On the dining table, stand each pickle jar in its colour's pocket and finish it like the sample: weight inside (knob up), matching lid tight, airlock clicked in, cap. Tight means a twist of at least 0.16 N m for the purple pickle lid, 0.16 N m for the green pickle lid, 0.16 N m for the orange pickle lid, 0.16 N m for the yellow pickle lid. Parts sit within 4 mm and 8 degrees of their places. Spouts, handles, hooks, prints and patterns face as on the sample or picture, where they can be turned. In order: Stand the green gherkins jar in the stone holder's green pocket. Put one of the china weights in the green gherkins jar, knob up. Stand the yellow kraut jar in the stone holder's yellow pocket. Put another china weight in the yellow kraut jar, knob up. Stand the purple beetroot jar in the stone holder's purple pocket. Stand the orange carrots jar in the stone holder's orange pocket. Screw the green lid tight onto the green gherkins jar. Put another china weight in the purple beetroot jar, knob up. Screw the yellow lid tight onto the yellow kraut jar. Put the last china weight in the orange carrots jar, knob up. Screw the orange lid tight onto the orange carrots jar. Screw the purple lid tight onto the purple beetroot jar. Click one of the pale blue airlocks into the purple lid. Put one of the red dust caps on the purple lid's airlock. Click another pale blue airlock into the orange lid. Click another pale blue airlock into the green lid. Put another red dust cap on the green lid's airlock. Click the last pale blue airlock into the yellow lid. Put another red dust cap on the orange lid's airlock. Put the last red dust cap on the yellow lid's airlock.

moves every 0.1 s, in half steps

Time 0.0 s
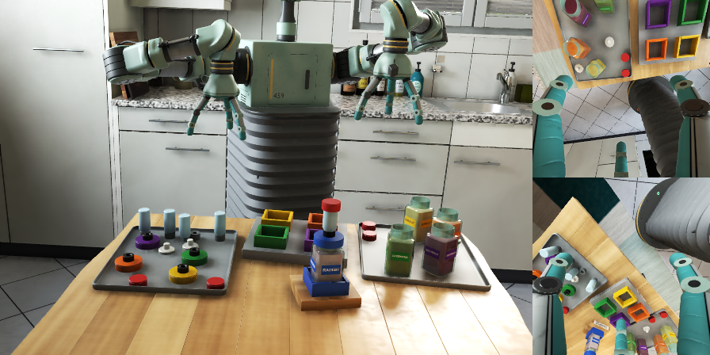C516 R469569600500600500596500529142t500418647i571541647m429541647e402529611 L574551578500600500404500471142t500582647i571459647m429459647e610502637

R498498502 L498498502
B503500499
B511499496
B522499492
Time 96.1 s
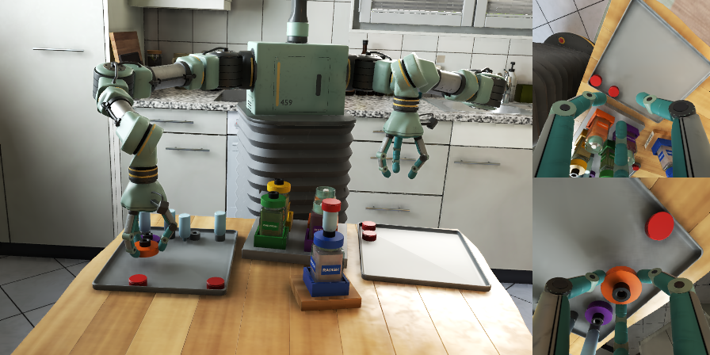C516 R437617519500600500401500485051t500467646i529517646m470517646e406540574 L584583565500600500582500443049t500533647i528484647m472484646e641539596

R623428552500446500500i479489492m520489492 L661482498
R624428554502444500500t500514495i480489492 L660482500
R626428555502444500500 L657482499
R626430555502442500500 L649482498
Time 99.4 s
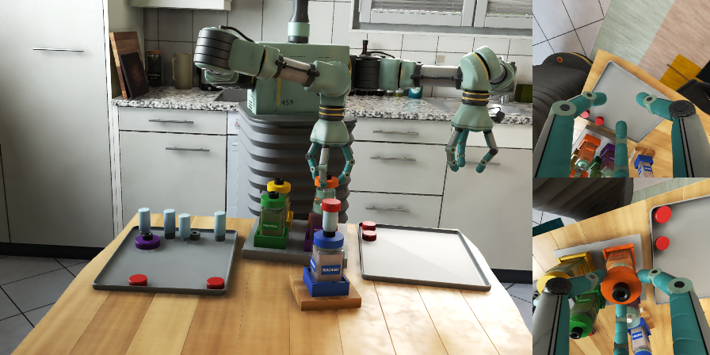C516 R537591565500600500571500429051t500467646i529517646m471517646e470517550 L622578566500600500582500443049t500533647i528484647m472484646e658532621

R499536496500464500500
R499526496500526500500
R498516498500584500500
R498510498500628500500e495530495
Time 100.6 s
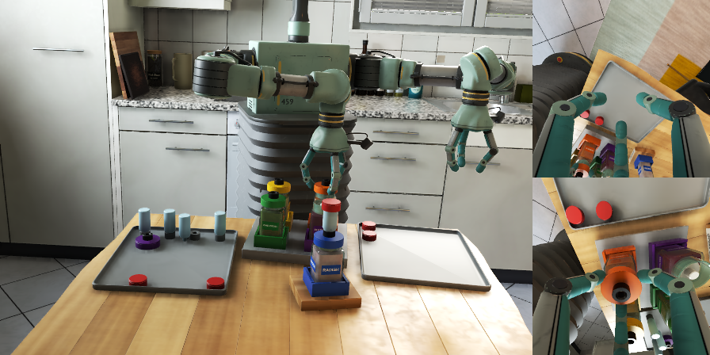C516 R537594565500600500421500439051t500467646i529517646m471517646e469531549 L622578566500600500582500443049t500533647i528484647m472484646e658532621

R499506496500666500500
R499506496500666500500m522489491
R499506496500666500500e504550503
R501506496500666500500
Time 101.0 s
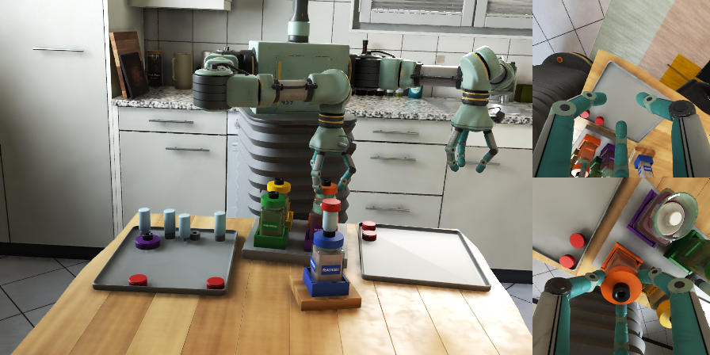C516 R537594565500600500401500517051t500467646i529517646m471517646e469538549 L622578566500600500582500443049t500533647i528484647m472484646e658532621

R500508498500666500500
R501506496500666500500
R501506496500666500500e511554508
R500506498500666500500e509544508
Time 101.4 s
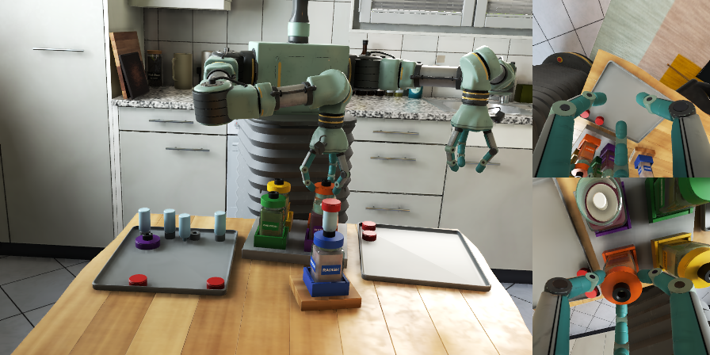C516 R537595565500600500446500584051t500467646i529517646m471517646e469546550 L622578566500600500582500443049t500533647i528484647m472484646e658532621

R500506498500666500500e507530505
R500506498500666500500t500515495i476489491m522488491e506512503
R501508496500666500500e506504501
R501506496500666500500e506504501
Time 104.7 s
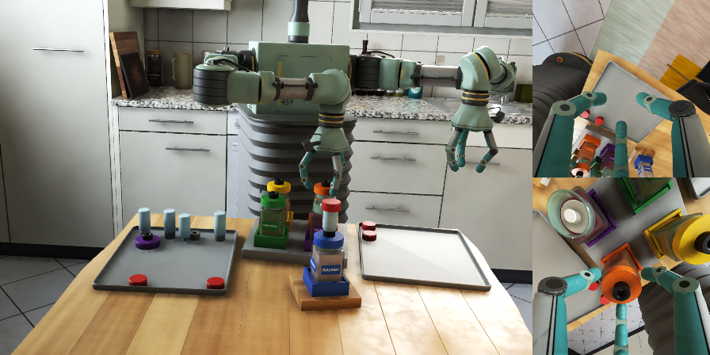C516 R537594565499600500468500595065t500459646i535520646m464521647e469535549 L622578566500600500582500443049t500533647i528484647m472484646e658532621

R501502496500342500500
R498502498500342500500
R498502498500342498500
R498502498502350500500
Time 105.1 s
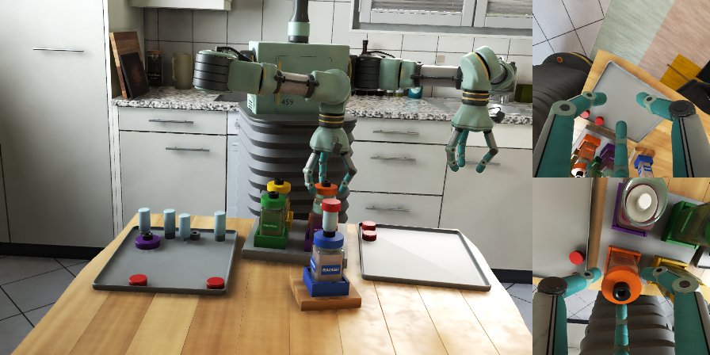C516 R537594565499600500406500534065t500459646i535520646m464521647e469528549 L622578566500600500582500443049t500533647i528484647m472484646e658532621

R498502498502386500500
R501502496
hold
R501502496500488500500
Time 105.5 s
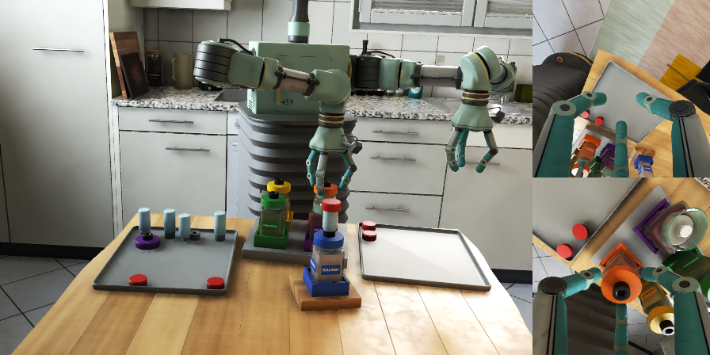C516 R537594565499600500401499486065t500459646i535520646m464521647e470524549 L622578566500600500582500443049t500533647i528484647m472484646e658532621

hold
hold
hold
Rt500503501i497498501m504497500
R498504498500502500500t500504501i496498501
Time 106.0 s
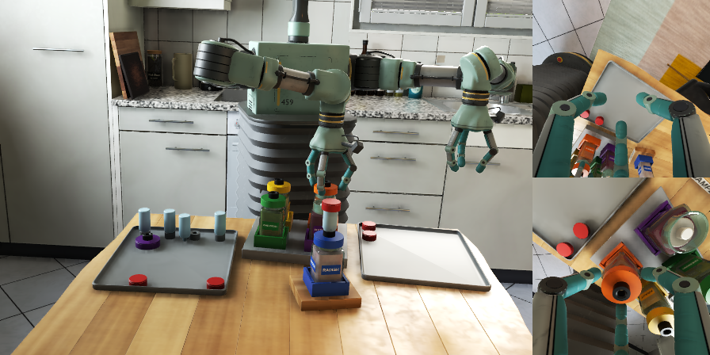C516 R537594565499600500401499484065t500459646i535520646m464521647e470524549 L622578566500600500582500443049t500533647i528484647m472484646e658532621

R498504498500504500500t500504500i496498500m505497499
R498504498500510498500t500505500i496498500m504497500
R499502496500530498500t500509498i489494497m511494497
R501502496500554498500t500518494i477487491m523487491
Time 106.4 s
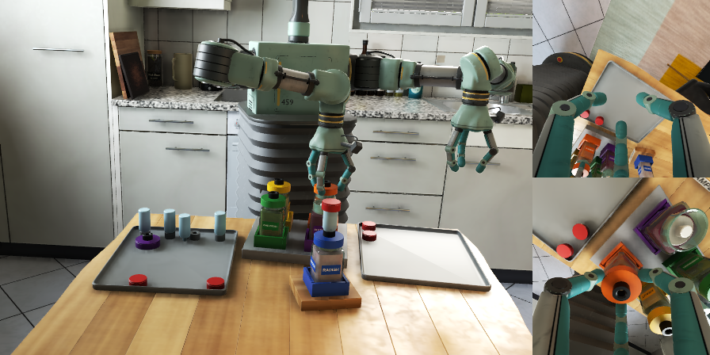C516 R537595565500600500401500488054t500465647i530518647m470517647e470524549 L622578566500600500582500443049t500533647i528484647m472484646e658532621

R501502496500592500500t500525490i469482484m531482484
R501502496500624500500t500521492i474485488m526485488e498530498
R501502496500646500500t500517494i478487490m521487491
R499502496500658500500t500515495i480489492m519489492
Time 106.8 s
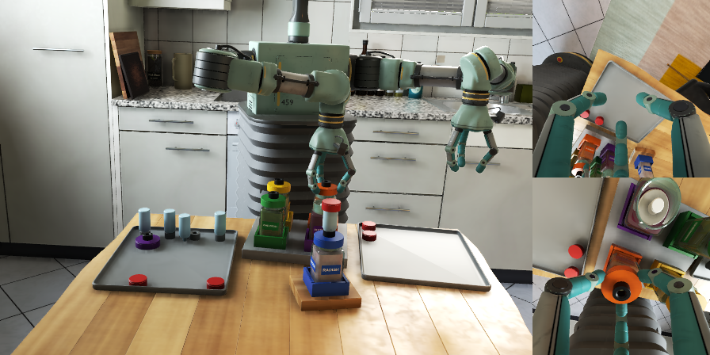C516 R537595565500600500408500539051t500466646i529517646m471517646e469529549 L622578566500600500582500443049t500533647i528484647m472484646e658532621

R499504496500662500500t500513496i482490493m517489493
R499504496500666500500i483490494m516490494
R500504498500666500500t500512496i484490494m515490494
R500504498500666500500i484491494m515491494
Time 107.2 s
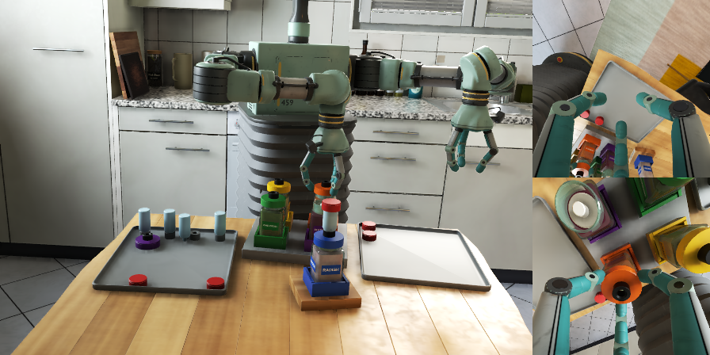C516 R537595565499600500466500594051t500466646i529517646m471517646e469536549 L622578566500600500582500443049t500533647i528484647m472484646e658532621

R501504496500666500500i485491494
R499504496500666500500i484491494e505554505
R499504496500666500500i483490494m516490494
R498504498498666500500t500513496i482490493m517490494
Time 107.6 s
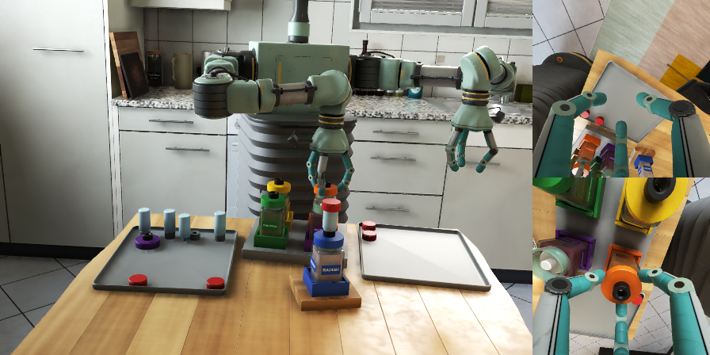C516 R537595565500600500547500588052t500466646i530517646m471517646e469544550 L622578566500600500582500443049t500533647i528484647m472484646e658532621

R498504498498666500500i482489493m517489493
R500506498498664500500
R501504496500664500500
R501506496500658500500
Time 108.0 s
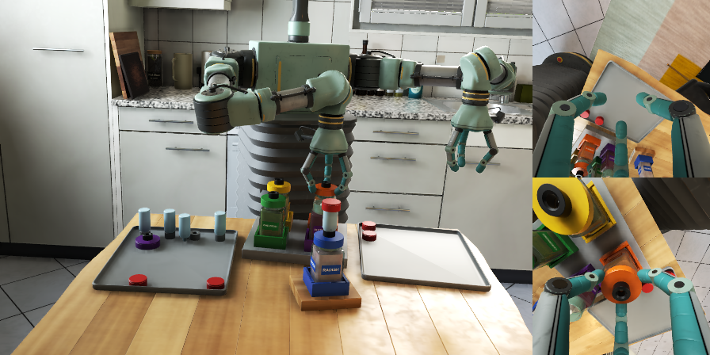C516 R537595565500600500594500535051t500466646i530517646m471517646e470552551 L622578566500600500582500443049t500533647i528484647m472484646e658532621

R498504498500620500500
R498504498500574500500
Rt500515495i481490492
hold
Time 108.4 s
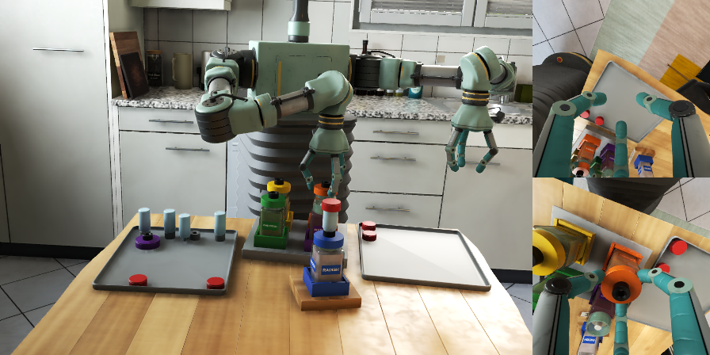C516 R537595565500600500597500474051t500466646i530517646m471517646e471556552 L622578566500600500582500443049t500533647i528484647m472484646e658532621

hold
Ri481489492m518489492
Rt500512497i485491495m514491495
Rt500504499i495497499m505497499
R500502498500498500500t500499500i501500500m499500500
R500502498500496500500t500498500i502501500m498501500
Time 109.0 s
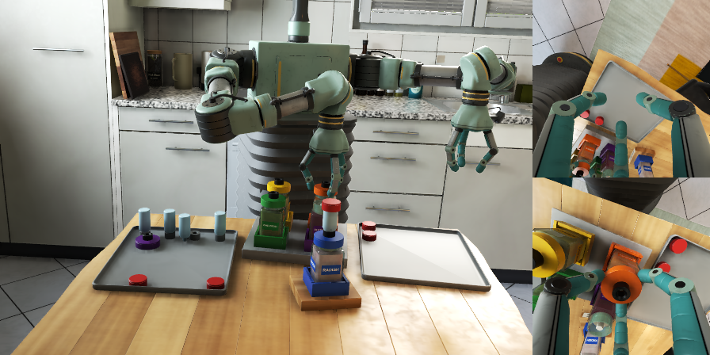C516 R537595565500600500596500473055t500464646i531518646m470517646e471556552 L622578566500600500582500443049t500533647i528484647m472484646e658532621

R500502498500490500500t500497500i503501500m498501500
R501502496500472500500t500496500i503502500m497502500
R499502496500446500500
R499502496500406500500i502501500m497502500
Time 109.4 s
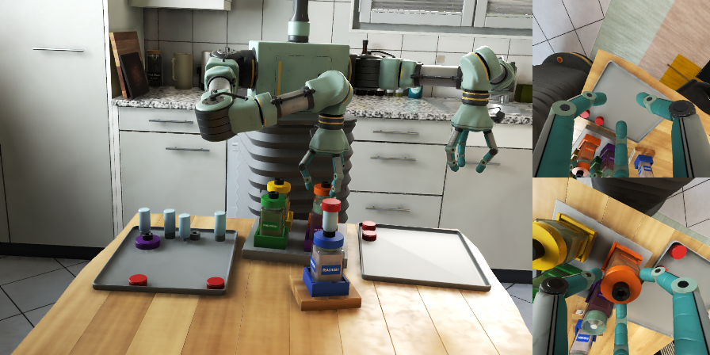C516 R537595565499600500599500488061t500461646i534519646m467519646e471555552 L622578566500600500582500443049t500533647i528484647m472484646e658532621

R499502496502370500500t500499500i502501500e495460491
R498502498502344500500t500499500
R500502498502332500500
R500502498502328500500m499501500
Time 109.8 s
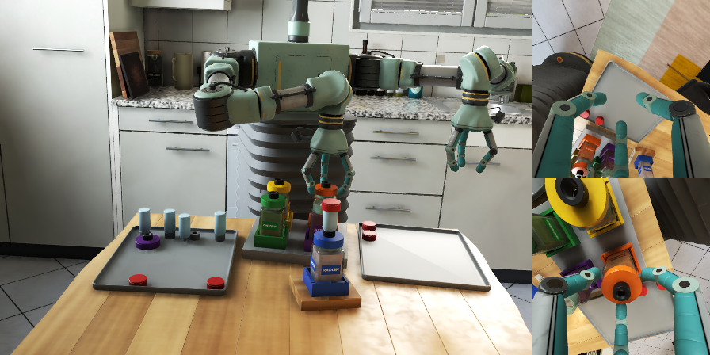C516 R537595565499600500581501559064t500460646i535520646m465520646e469549550 L622578566500600500582500443049t500533647i528484647m472484646e658532621

R500502498500326500500
R500502498502326500500
R499502496502326500500
R498502498502326500500
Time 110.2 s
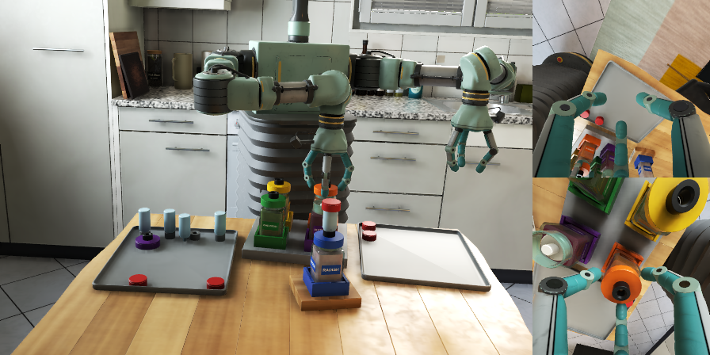C516 R537595565499600500517500599065t500460646i535520646m465521646e469540549 L622578566500600500582500443049t500533647i528484647m472484646e658532621

R499502496502324500500
R500502498502324498500
R501502496500324498500
R500502498500324498500e504448503
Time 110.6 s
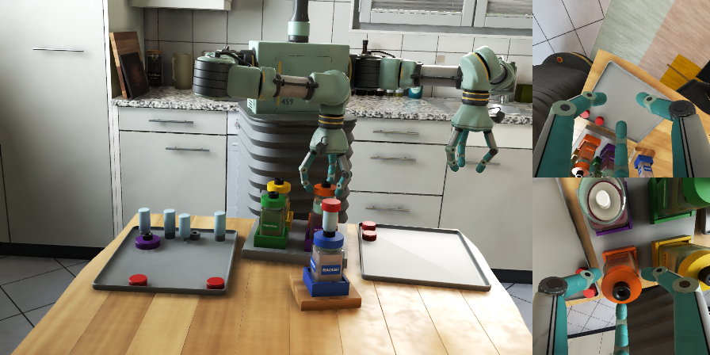C516 R537595565500600500427500568065t500460646i535520646m465521646e469532549 L622578566500600500582500443049t500533647i528484647m472484646e658532621

R498502498500324500500
R498504498500326500500
R499502496502326500500
R501502496502326500500
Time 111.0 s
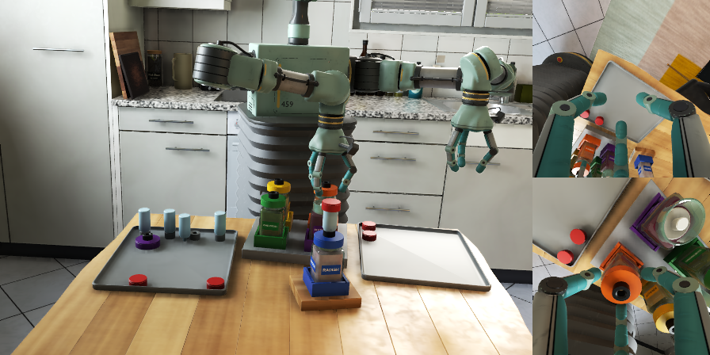C516 R537595565500600500401500487065t500460646i535520646m465521646e470525549 L622578566500600500582500443049t500533647i528484647m472484646e658533621

R501502496502332500500
R500502498500374500500
R499502496500422500500
hold
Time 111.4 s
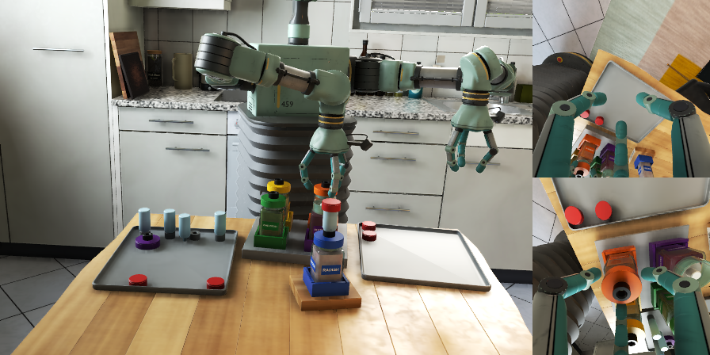C516 R537595565500600500428500430065t500460646i535520646m465521646e471520550 L622578566500600500582500443049t500533647i528484647m472484646e658533621

hold
hold
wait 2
Rt500503500i497498500m503498500
R500502498500502500500t500504500i496498500m504498500
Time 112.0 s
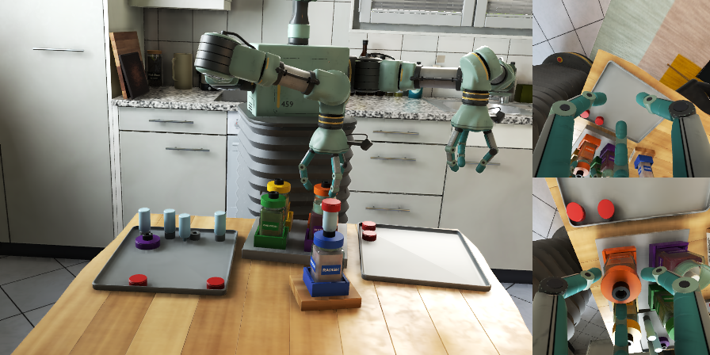C516 R537595565500600500431500428063t500461646i534520646m466520646e471520550 L622578566500600500582500443049t500533647i528484647m472484646e658533621

R500502498500504500500t500504500
R500502498500510500500t500504500i496498500m504498500
R501502496500528500500t500501500i499500500m501499500
R499504496500554500500t500508498i489494497m511493497
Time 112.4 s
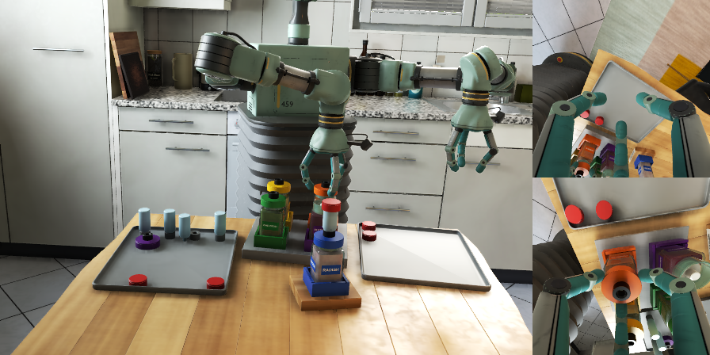C516 R537595565500600500426500433056t500464646i531518646m469519646e471520550 L622578566500600500582500443049t500533647i528484647m472484646e658533621

R499504496500586500500t500520493i475486489m525485489
R499504496500614500500t500530487i464479479m536478479
R500504498500632498500t500527489i467482482m533480482
R500504498500642498500t500524491i470484485m530482485
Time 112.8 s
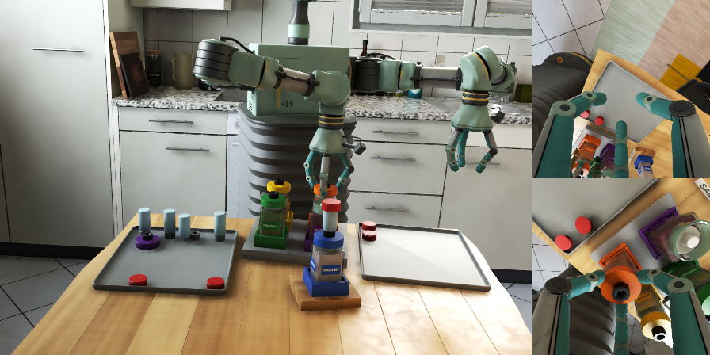C516 R537595565500600500402500481050t500467645i528516645m471518646e470523550 L622578566500600500582500443049t500533647i528484647m472484646e658533621

R500502498500646500500t500522492i473485487m528483487
R501504496500648500500t500520493i475486488m526484488
R501504496500648500500t500519493i476486489m525484489
R501504496500648500500i477487490m524484490
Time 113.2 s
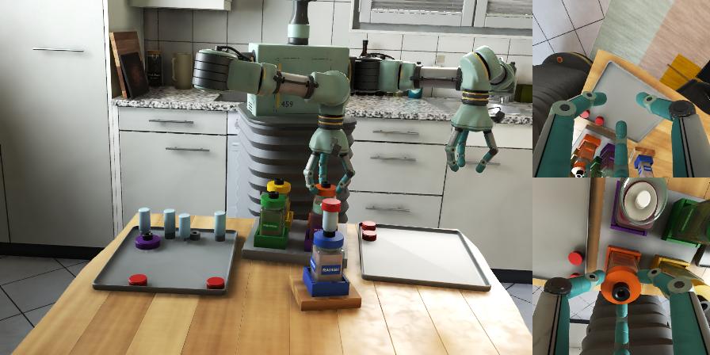C516 R537595565500600500415500552051t500467645i529516645m471518646e469528549 L622578566500600500582500443049t500533647i528484647m472484646e658533621

R501504496500648500500t500518494m523485490
R501504496500648500500
R501504496500648500500e500542500 Le509496520
R501504496500648500500i478488491
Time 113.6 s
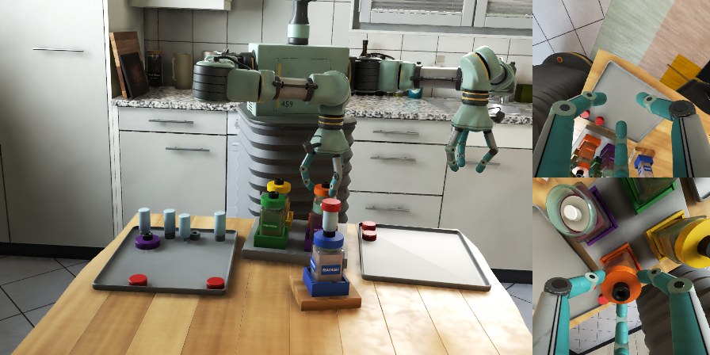C516 R537595565500600500473500596051t500467646i529516645m471518646e469534549 L622578566500600500582500443049t500533647i528484647m472484646e658533621

R501506496500648500500
R499506496500648500500t500517494m522485490
R499506496500648500500
R501506496498648500500
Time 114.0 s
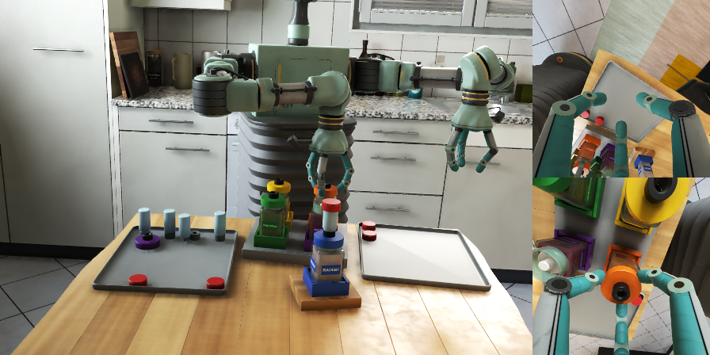C516 R537596565500600500545500589051t500467646i529516646m471518646e469541549 L622578566500600500582500443049t500533647i528484647m472484646e658532621

R501506496500648500500
R501506496500642500500
R501506496500608500500
Rt500518494i475490490m520483491
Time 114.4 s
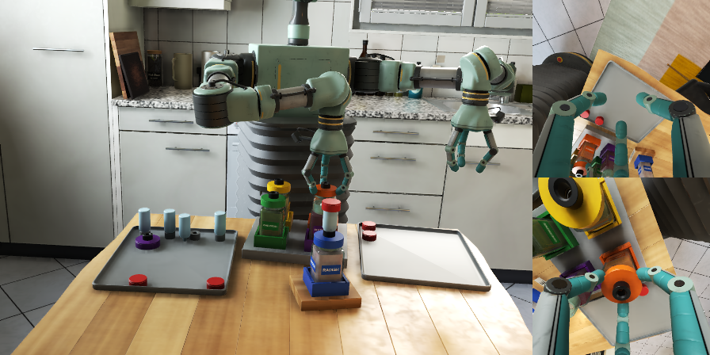C516 R537596565500600500588500547051t500466646i531514646m473519645e469548550 L622578566500600500582500443049t500533647i528484647m472484646e658532621

hold
Ri472494490m516482491
R498504498500506500500t500517494i471496490m514481492
Ri470497490m513480492
hold
Rt500513496i478494493m512488494
Rt500504499i492499499m504495499
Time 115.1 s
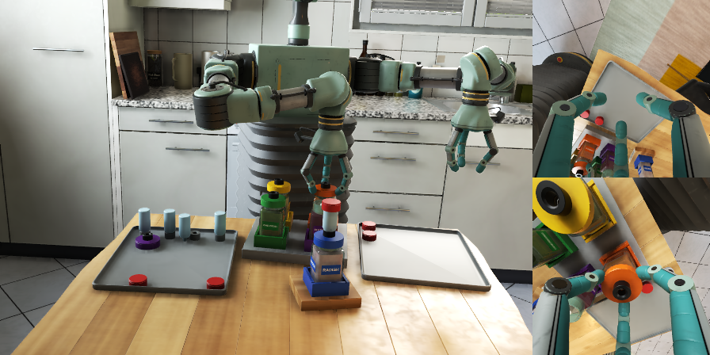C516 R537596565500600500593500536051t500466646i533512646m475520645e469549550 L622578566500600500582500443049t500533647i528484647m472484646e658532621

Rt500499500i501500500m499500500
Rt500498500i502501500m498500500
Rt500497500i502502500m497500500
Rt500496500i503503500m497501500
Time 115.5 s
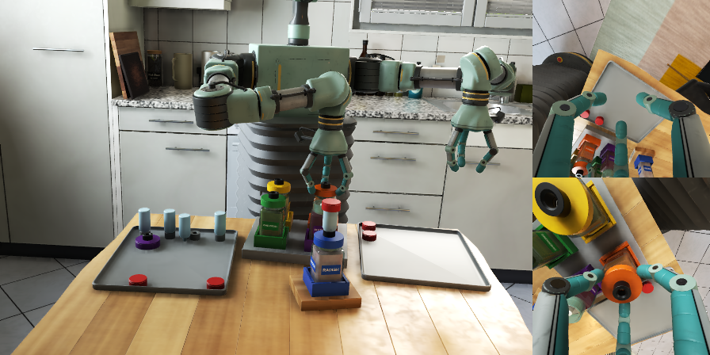C516 R537596565500600500594500534057t500464646i536513646m473522646e469549550 L622578566500600500582500443049t500533647i528484647m472484646e658532621

R500504498t500493500i504506500m490502500
Rt500494501i503506501m491501501
Ri501506501
hold
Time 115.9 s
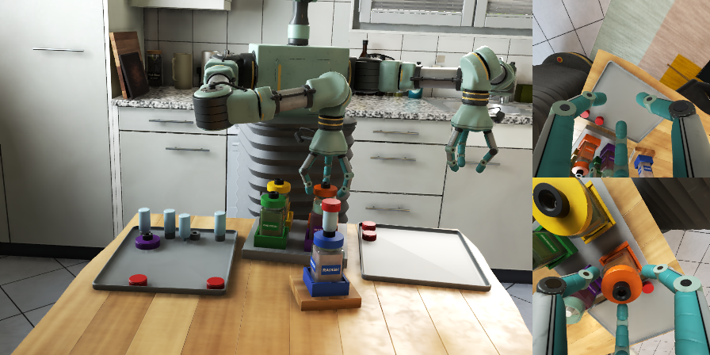C516 R537596565500600500594500534070t500457647i539519647m464523646e469549550 L622578566500600500582500443049t500533647i528484647m472484646e658532621

R500500498t500499500m498499500
R500486498i500501500
R499466496
R499430496
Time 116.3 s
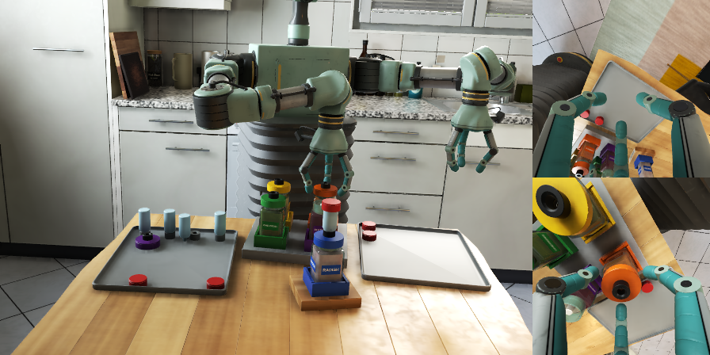C516 R537594565500600500594500534071t500456647i538521647m462522646e469548550 L622578566500600500582500443049t500533647i528484647m472484646e658532621

R495400495500496500500
R467390490500482500500e479414494
R432400484500462500500
R390426477502442500500
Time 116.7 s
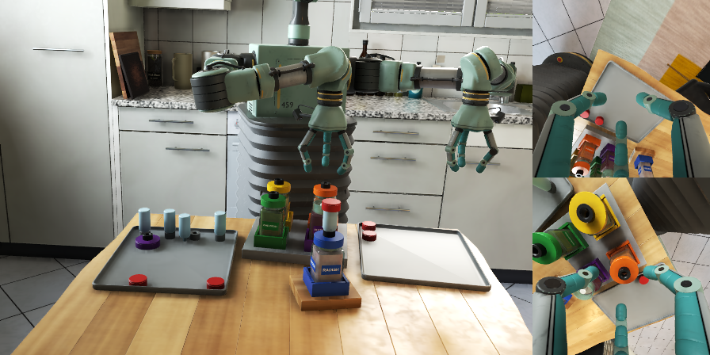C516 R534580564500600500592500540072t500456647i538521647m462522646e467537549 L622578566500600500582500443049t500533647i528484647m472484646e658533621

R363450470502428500500
R347474467502418500500
R342494466500414500500
R341512468500412500500
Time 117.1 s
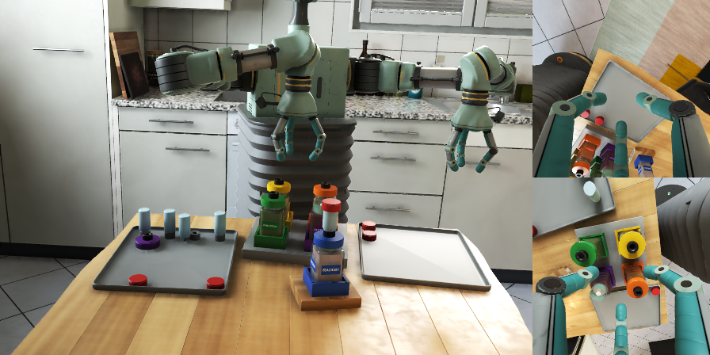C516 R513573560500600500570500571072t500456647i538521647m462522646e445530552 L622578566500600500582500443049t500533647i528484647m472484646e658533621

R341526468500414500500
R341534468500414502500
R341540468502414502500
R342542466500412502500
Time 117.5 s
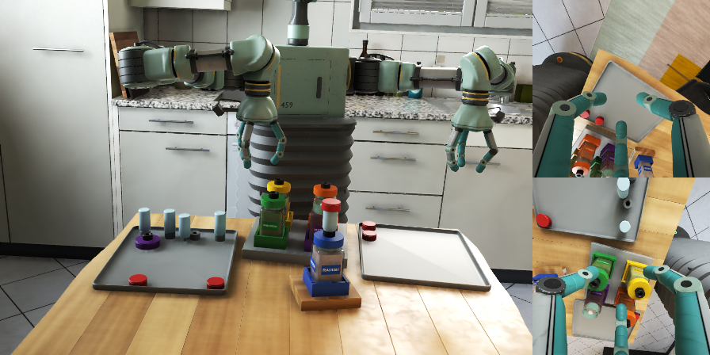C516 R490577556500600500534500594072t500456647i538521647m462522646e422528562 L622578566500600500582500443049t500533647i528484647m472484646e658533621

R342542466502412500500
R343542466500412500500
R343542466500414500500
R343542466500414500500 L501502496
